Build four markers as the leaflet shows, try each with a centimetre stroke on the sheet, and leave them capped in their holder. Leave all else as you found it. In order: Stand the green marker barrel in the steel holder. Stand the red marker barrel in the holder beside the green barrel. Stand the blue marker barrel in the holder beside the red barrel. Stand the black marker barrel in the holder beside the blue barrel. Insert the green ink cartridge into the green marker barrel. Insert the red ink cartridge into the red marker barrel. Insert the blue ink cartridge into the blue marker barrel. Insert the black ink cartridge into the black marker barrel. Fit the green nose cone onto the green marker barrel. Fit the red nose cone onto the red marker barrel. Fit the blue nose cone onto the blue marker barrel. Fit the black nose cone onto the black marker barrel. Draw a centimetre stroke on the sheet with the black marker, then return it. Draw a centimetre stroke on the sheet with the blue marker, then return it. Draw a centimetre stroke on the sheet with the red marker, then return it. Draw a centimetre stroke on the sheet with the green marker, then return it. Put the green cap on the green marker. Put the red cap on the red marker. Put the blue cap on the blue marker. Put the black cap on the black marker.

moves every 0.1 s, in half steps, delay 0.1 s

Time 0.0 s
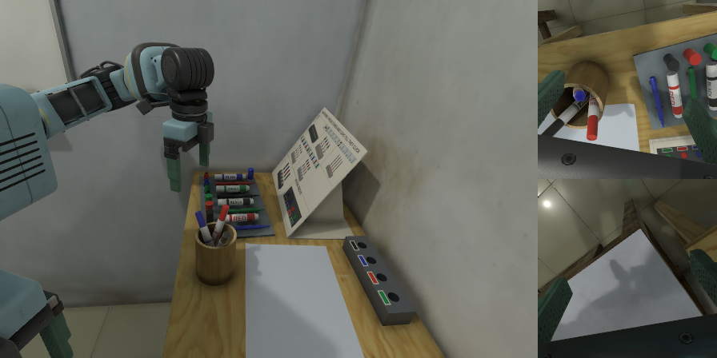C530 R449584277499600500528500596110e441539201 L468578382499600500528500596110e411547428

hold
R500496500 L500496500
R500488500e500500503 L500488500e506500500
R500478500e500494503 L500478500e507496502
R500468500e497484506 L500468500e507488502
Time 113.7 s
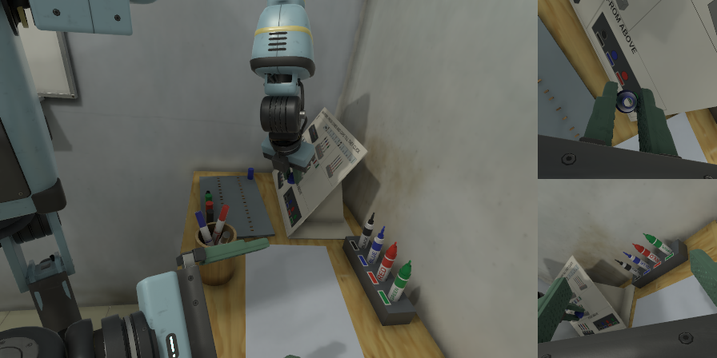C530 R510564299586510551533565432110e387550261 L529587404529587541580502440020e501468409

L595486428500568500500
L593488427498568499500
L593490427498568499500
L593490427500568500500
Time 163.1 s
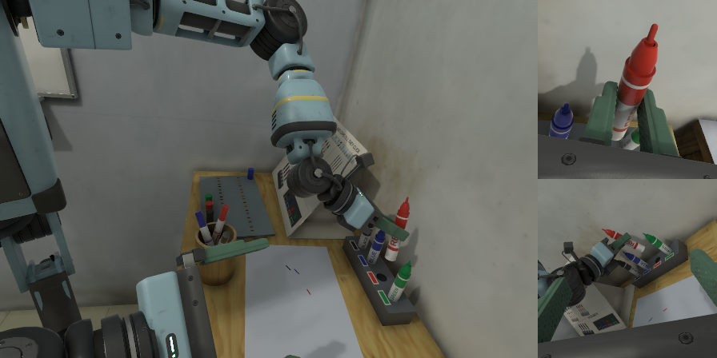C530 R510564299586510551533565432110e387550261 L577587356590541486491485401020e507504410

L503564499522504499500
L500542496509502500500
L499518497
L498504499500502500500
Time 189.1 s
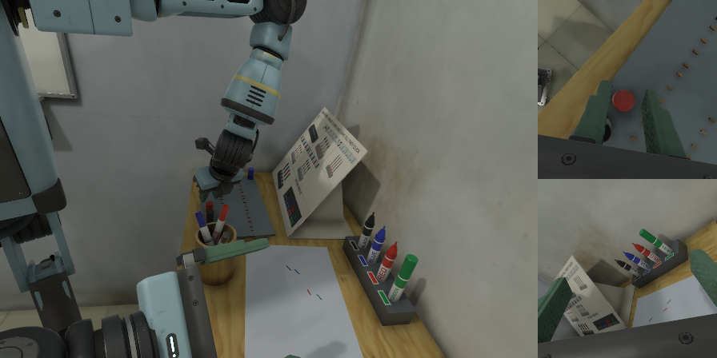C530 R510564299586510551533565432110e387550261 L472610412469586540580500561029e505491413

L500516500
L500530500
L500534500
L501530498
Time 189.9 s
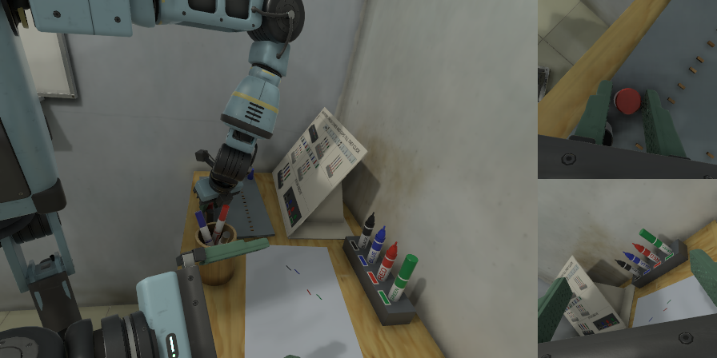C530 R510564299586510551533565432110e387550261 L472619412469586540580500560029e505499413

L500502500
L502500501500500500500
hold
L500496500
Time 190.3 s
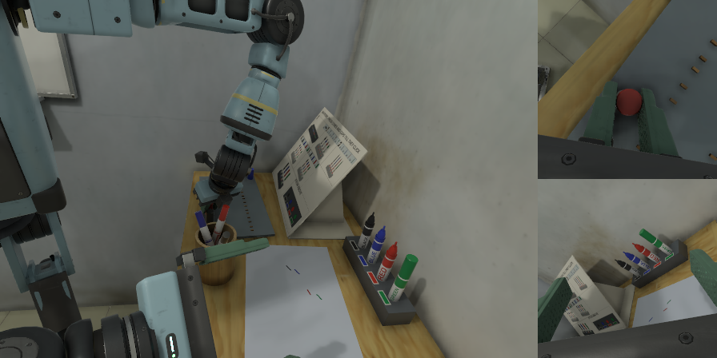C530 R510564299586510551533565432110e387550261 L472620412469586540580501560020e505500413

L500474500
L501446498
L511426494500506500500
L528420490500516500500
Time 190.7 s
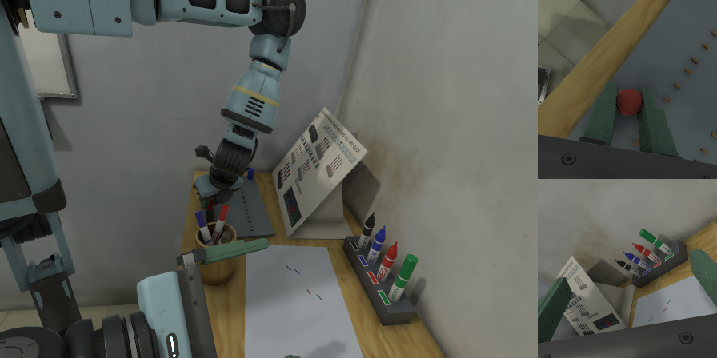C530 R510564299586510551533565432110e387550261 L472614412469586540580500560020e505494413

L564436478500534500500
L600454465502552501500e493470501
L620466458502564501500
L626470455500570500500
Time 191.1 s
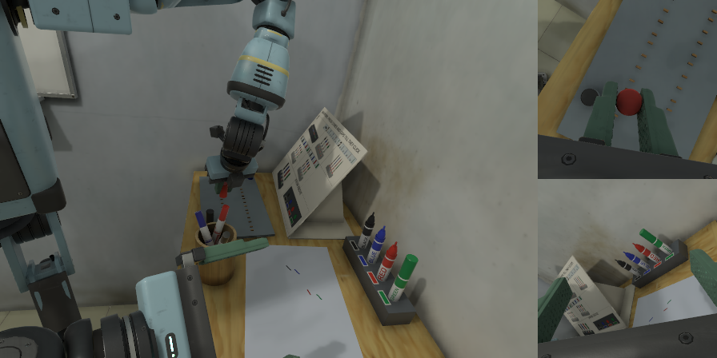C530 R510564299586510551533565432110e387550261 L488599406482586547594501534020e504481412

L631470450500572500500
L630472445501572498500
L628472442501570498500
L628472436500570500500
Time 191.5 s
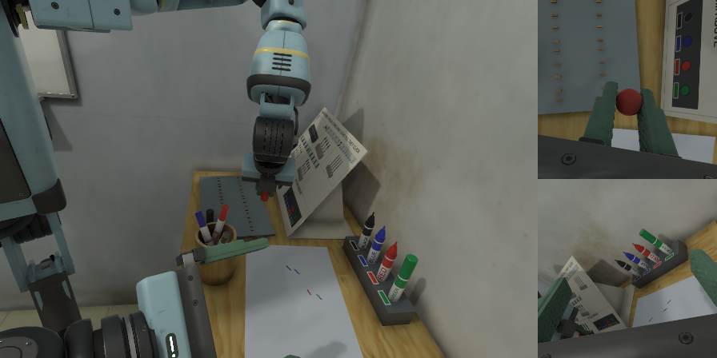C530 R510564299586510551533565432110e387550261 L512594397505587550599501488020e504481411

L625472432500570500500
L621472428501572498500
L618472425499572497500
L615472421498570499500
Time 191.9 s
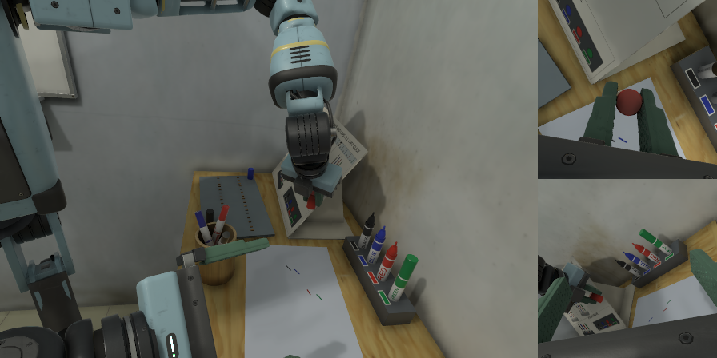C530 R510564299586510551533565432110e387550261 L540588382529587541580502440020e505484410

L614472418498572499500
L609474419500570500500
L598480425500564500500
L582494437498552499500
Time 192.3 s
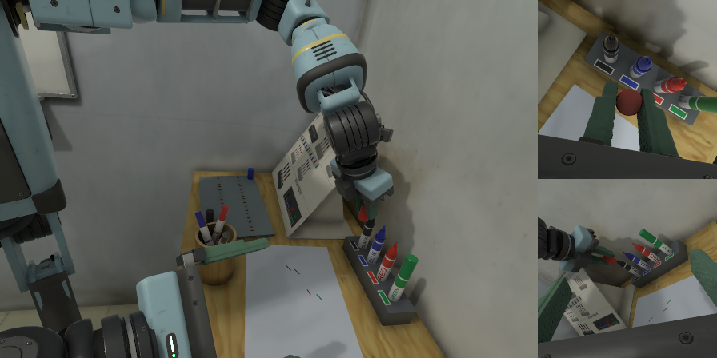C530 R510564299586510551533565432110e387550261 L567581363545587518533502406020e507494409

L552516459499534497500
L524532480499516497500
L506526492498506499500
hold
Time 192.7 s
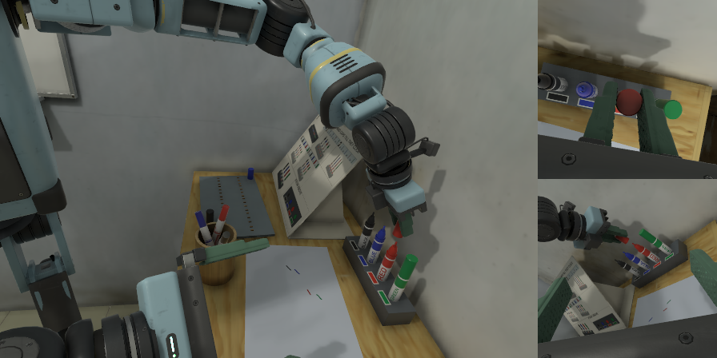C530 R510564299586510551533565432110e387550261 L576584356549587507513501401020e508502408

L500502500
L500502500
hold
L498508499499500502500
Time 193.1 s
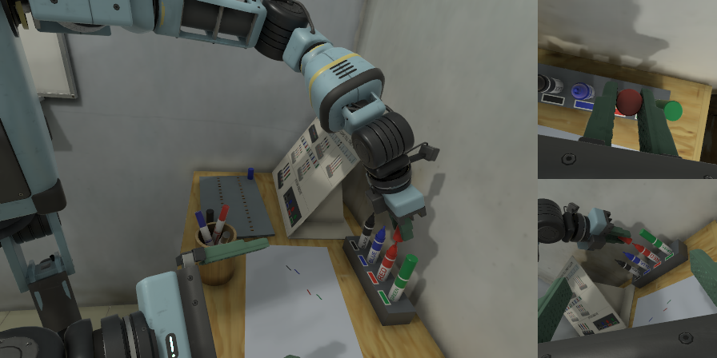C530 R510564299586510551533565432110e387550261 L576585355549587507512501401020e508503407

L498516499
L500522500501500503500
L500524500
L500526500
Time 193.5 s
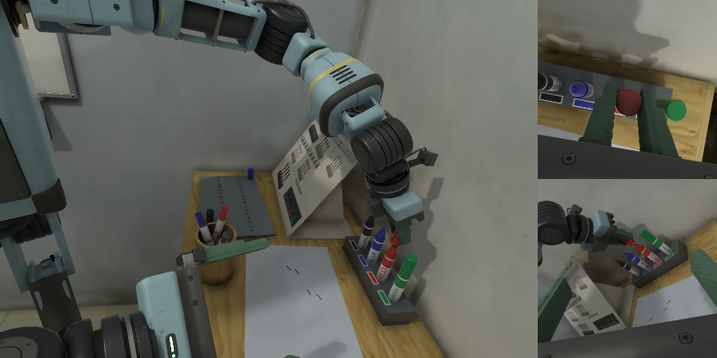C530 R510564299586510551533565432110e387550261 L576588355548588507512501401020e508506407

L500528500
L500530500
L500532500
L497534503499500502500
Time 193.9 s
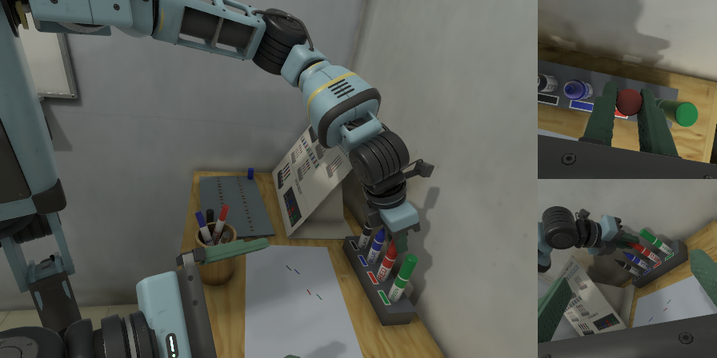C530 R510564299586510551533565432110e387550261 L577593355549587507512501401020e508511406

L495542502
L493544501
L490542502
L497514503
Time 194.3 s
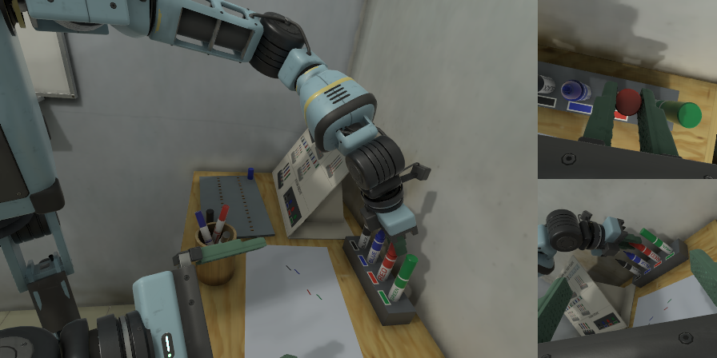C530 R510564299586509551533565432110e387551261 L577595355549587506512501401020e508512405

L497502503
L497492501
L500484500
hold
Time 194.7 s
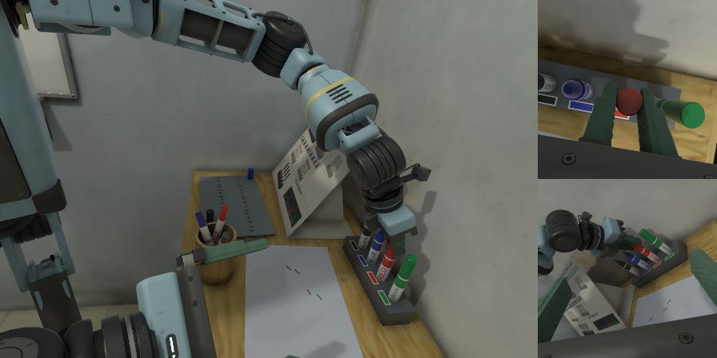C530 R511564299586510551533565432110e387551261 L576595355548588506512501401020e508511406

L498494499
hold
hold
L500506500
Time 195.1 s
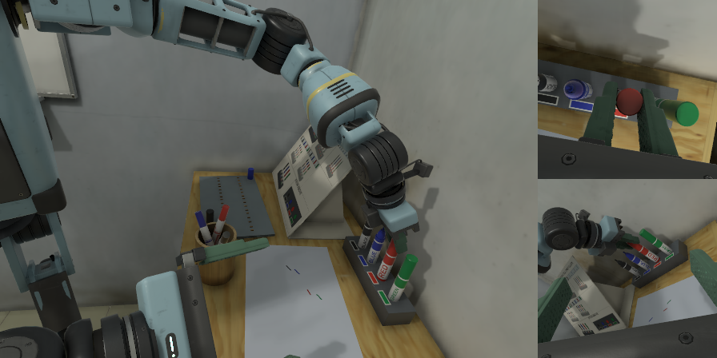C530 R510564299586510551533565432110e387550261 L576593355548588506512501401020e508510406

L500510500
L500510500
L500506500500500500510
L498504499500500500509
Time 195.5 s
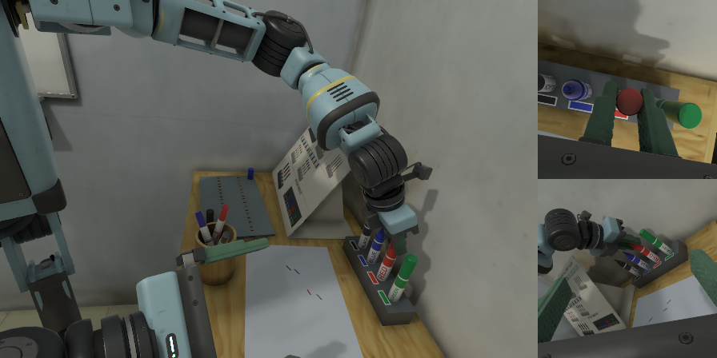C530 R510564299586510551533565432110e387550261 L576595355548588506512500401020e508511406

hold
hold
L499498502
L494476499
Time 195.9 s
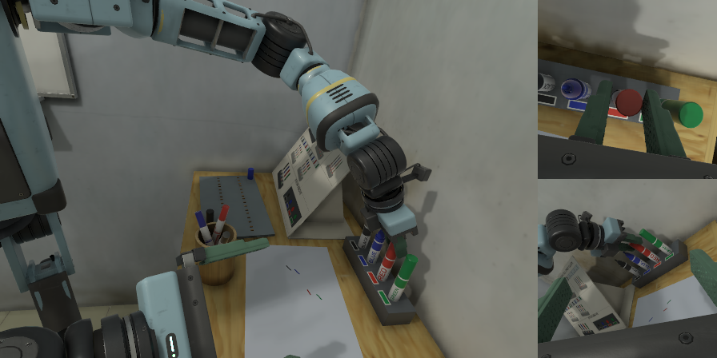C530 R510564299586510551533565432110e387550261 L576595355548588506512500401029e508511406

L487452501
L479434508500496500500
L469436521500488500500
L452456551500472500500e487412514
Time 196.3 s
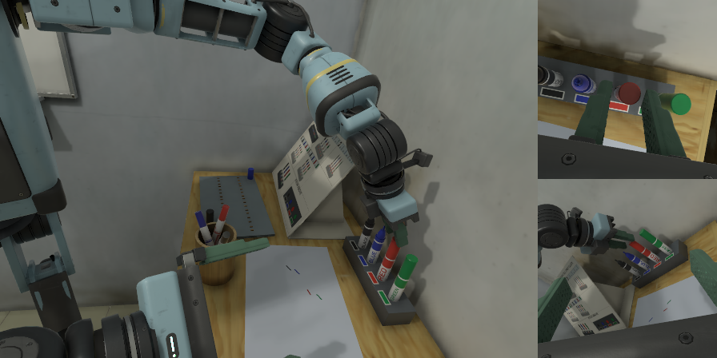C530 R510564299586510551533565432110e387550261 L573584356548587507515500401029e508496409

L436486581501458503500
L428500600499448502500
L423508606500444500500
L422510610502442501500
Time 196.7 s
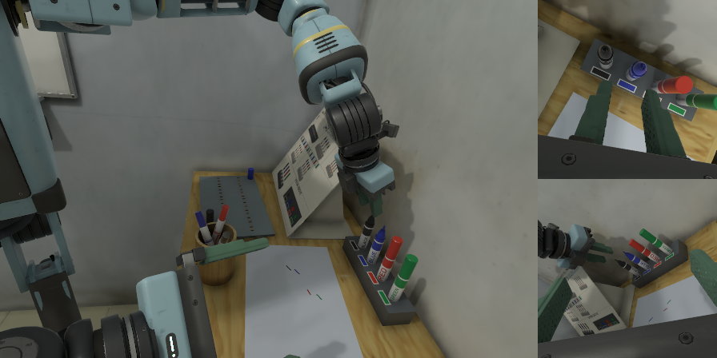C530 R510564299586510551533565432110e387550261 L559581374543588522545500411029e504479411

L422510610502442501500
L422512610502444501500
L425516609500446500500
L426520610500446500500
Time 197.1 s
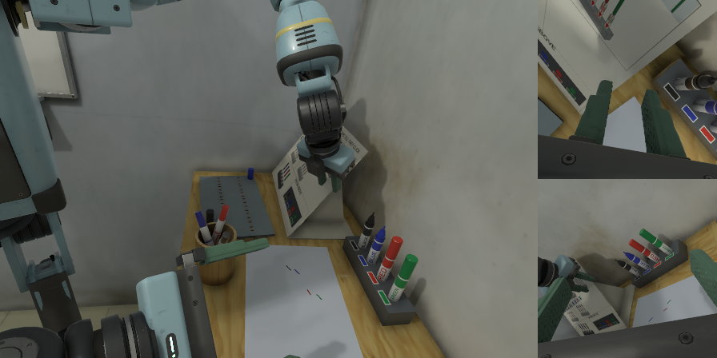C530 R510564299586510551533565432110e387550261 L544583395532587537574501433029e501472411

L427522608501448503500
L429522609501450503500e489492510
L433524608500452500500
L434528607500454500500
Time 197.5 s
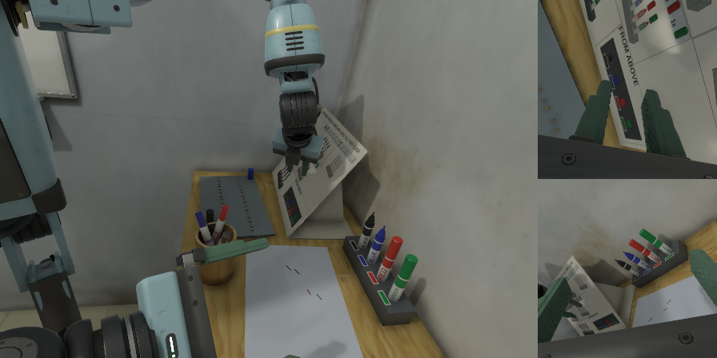C530 R510564299586510551533565432110e387550261 L528587418515587547594501466029e498468413

L433532608502454501500
L437532606502454501500
L439532606502454501500
L438534608500456500500
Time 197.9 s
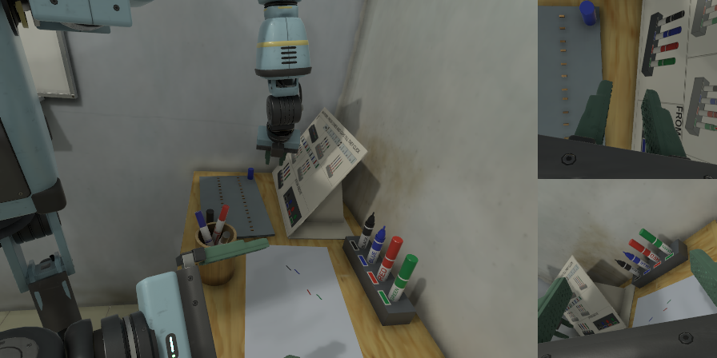C530 R510564299586510551533565432110e387550261 L514593441499587550600501501029e498470414

L440536603500458500500
L449542587500466500500
L463550565500474500500
L479550534502484501500
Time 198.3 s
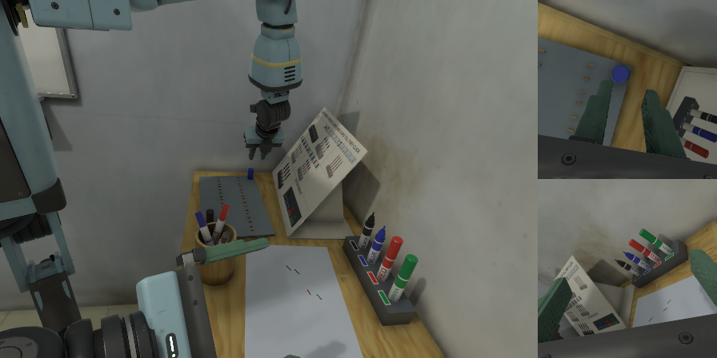C530 R510564299586510551533565432110e387550261 L502601463484587547595501531029e501480416

L493544512
L497526503
L499508502500500500500
hold
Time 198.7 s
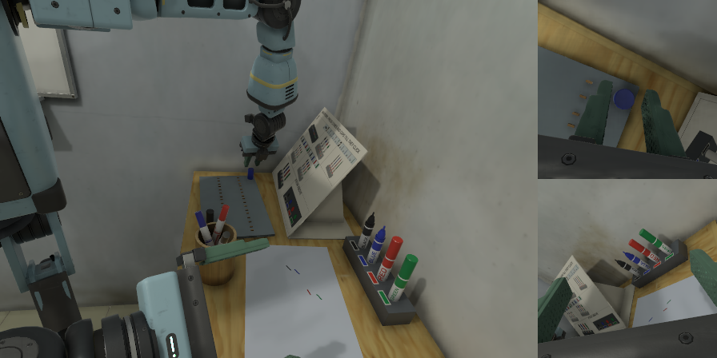C530 R510564299586510551533565432110e387550261 L499610468480586546593501538029e502491416

hold
L501514498
L498530499
L498536499
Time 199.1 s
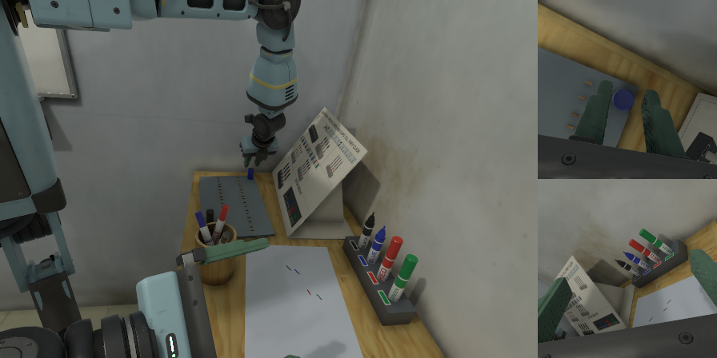C530 R510564299586510551533565432110e387550261 L499612468480586546593501538029e503494416

L502530501
L500524500
L500518500
L502510501
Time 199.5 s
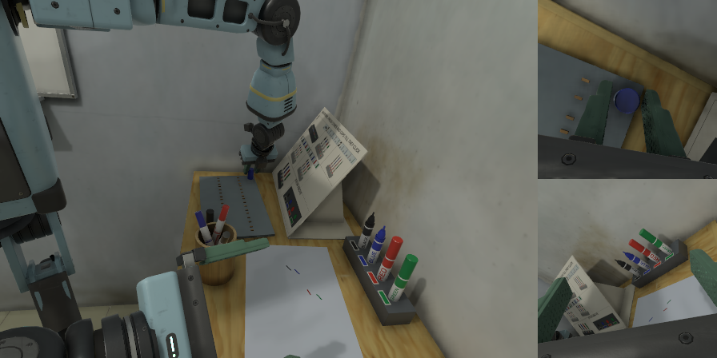C530 R510564299586510551533565432110e387550261 L499618468480586546592501538029e503498416

L500506500500500500471
hold
hold
hold
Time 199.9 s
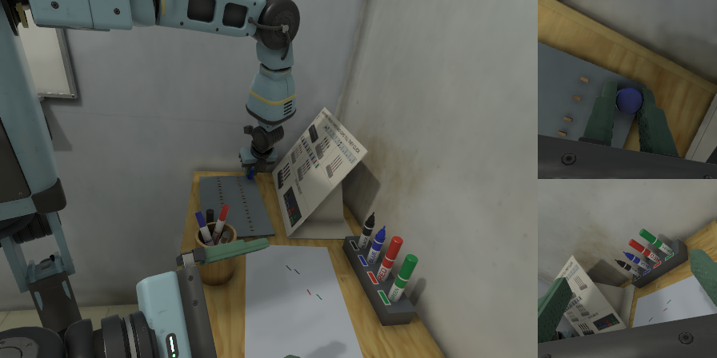C530 R510564299586510551533565432110e387550261 L499620468480586546593501538020e503500416

L500496500
L500476500
L501450498
L503428493
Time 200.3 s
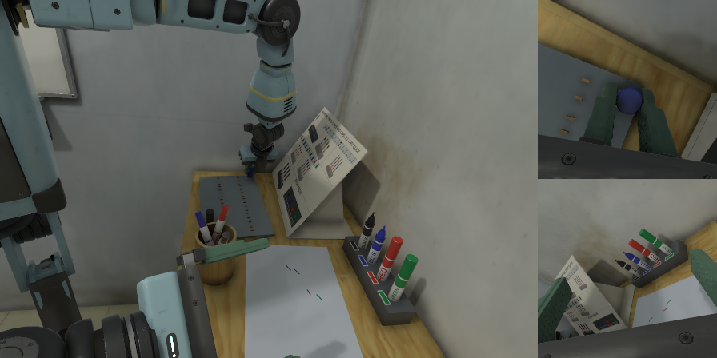C530 R510564299586510551533565432110e387550261 L499616468480586546593501538020e503498416

L506420481e484414506
L515424456500502500500e481414503
L525432428500504500500e482420497
L533438408500506500500
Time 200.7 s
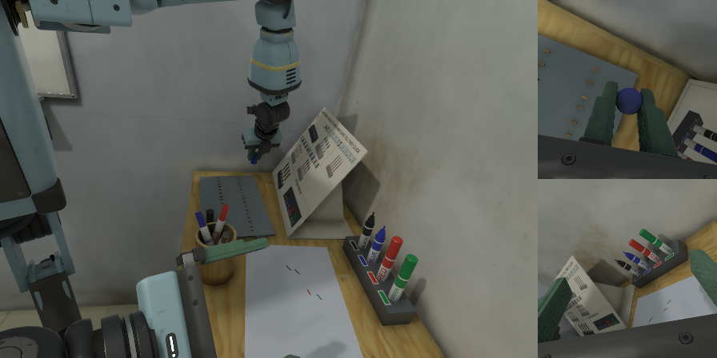C530 R510564299586510551533565432110e387550261 L501600461481586547593500537020e500481416

L540444397500506500500
L542446394499506502500
L544446393499510502500
L549450393500516500500
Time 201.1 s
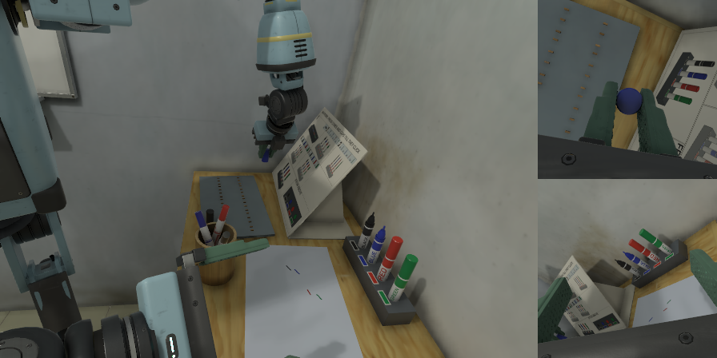C530 R510564299586510551533565432110e387550262 L511586436484586548595501531020e496465414

L555456393500522500500
L566462393500534500500
L575470397500544500500
L581480404500554500500
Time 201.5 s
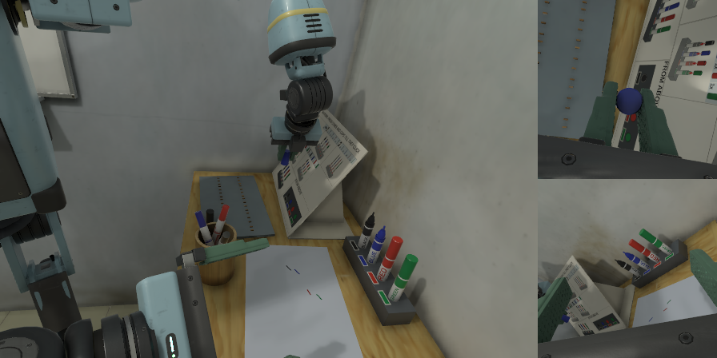C530 R510564299586510551533565432110e387550262 L523578416494586550599501511020e497462412

L584486412500562500500e516530498
L582492420500566500500
L579498429498566499500
L576504435498566499500
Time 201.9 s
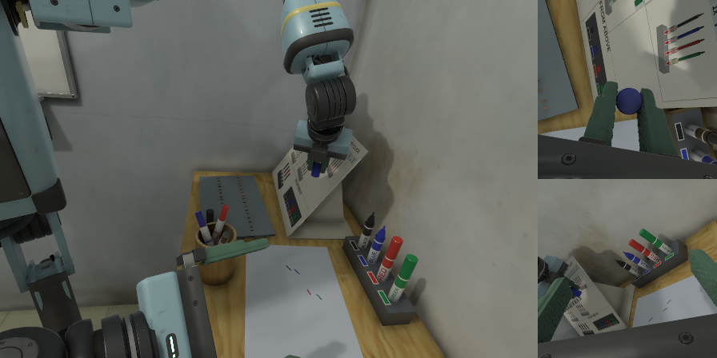C530 R510564299586510551533565432110e387550261 L543575396519587546592501460020e501469410

L572506440500568500500
L571506441500568500500
L571506441498568499500
L572508440498566499500
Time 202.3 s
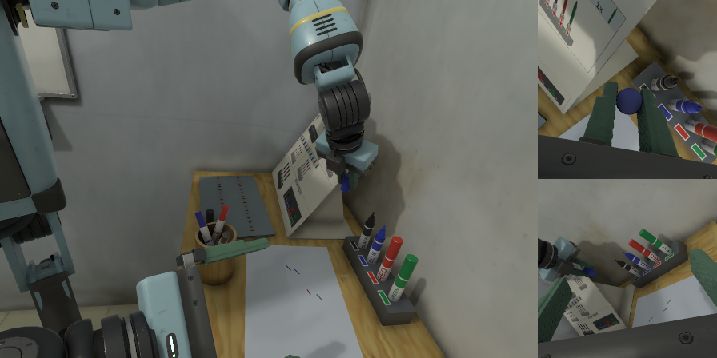C530 R510564299586510551533565432110e387550261 L558577383538587531561501421020e503475409

L571510437498566499500
L567514440501562498500
L560520447501554498500
L539532465498536499500
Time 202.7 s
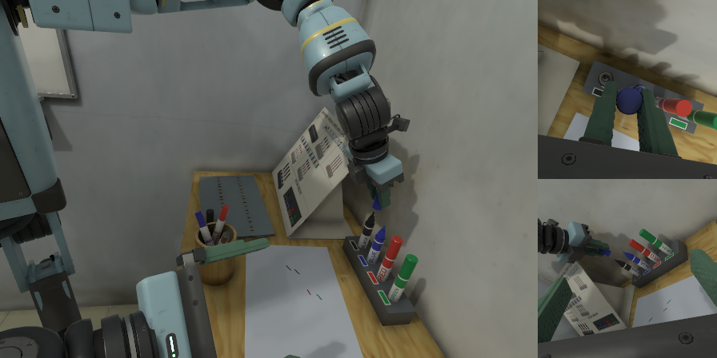C530 R510564299586510551533565432110e387550261 L571579371548587513525502403020e505480409

L518538484498518499500
L505528493
hold
hold
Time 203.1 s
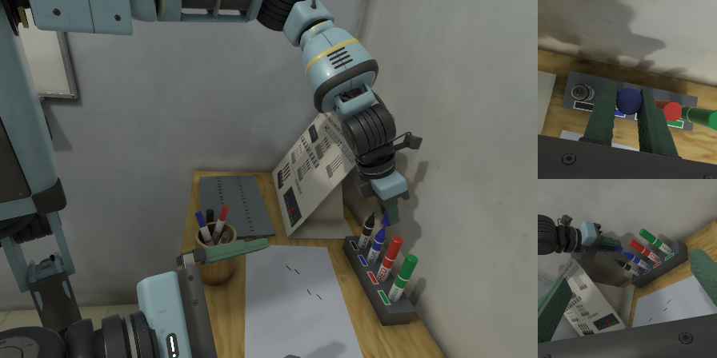C530 R510564299586510551533565432110e387550261 L575585368549587507512501401020e507489409

L499500502
hold
L499506502
L499514502
L500522500
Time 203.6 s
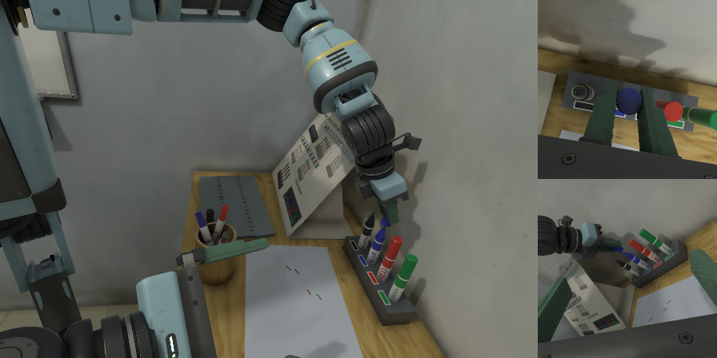C530 R510564299586510551533565432110e387550261 L575586368549587507512501401020e507490409

L500524500501500498500
L498526499
L500528500
L500530500
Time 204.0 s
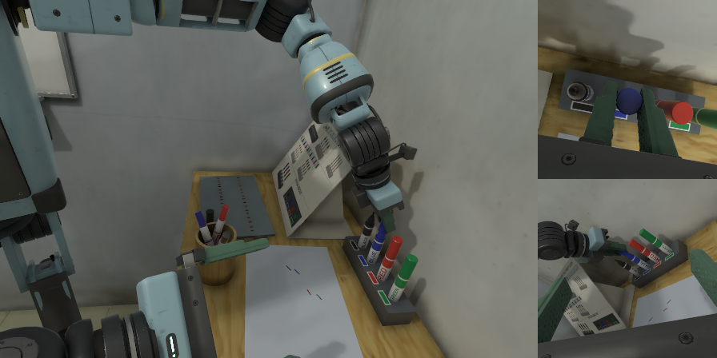C530 R510564299586510551533565432110e387550261 L575592368550586507512501401020e507496409

L500530500
L500526500
L497528503
L497528503
